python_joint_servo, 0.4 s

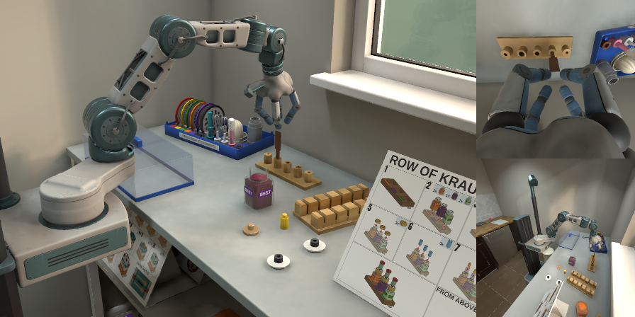R joints -30 41 34 70 -18 62 -40, 721 44 170, 24 10 -97, 66 71 24, 30, tips 0 -24 158, 24 0 158, 0 24 157, -24 0 158. Torso joints 588. Base. Camera -302 -1128 701, 55 74 -39, 80 -60 -1
arm.servo_j([-0.524, 0.718, 0.594, 1.221, -0.321, 1.090, -0.706])
arm.gripper.move(0.030)
arm.move_thumb(0.000, -0.024, 0.158)
arm.move_index(0.024, 0.000, 0.158)
arm.move_middle(0.000, 0.024, 0.157)
arm.move_ring(-0.024, 0.000, 0.158)
torso.move(0.588)
base.move(0.000, 0.000, 0.000)

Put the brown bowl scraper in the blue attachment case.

arm.servo_j([-0.538, 0.728, 0.613, 1.247, -0.290, 1.046, -0.735])
arm.move_thumb(0.000, -0.024, 0.157)
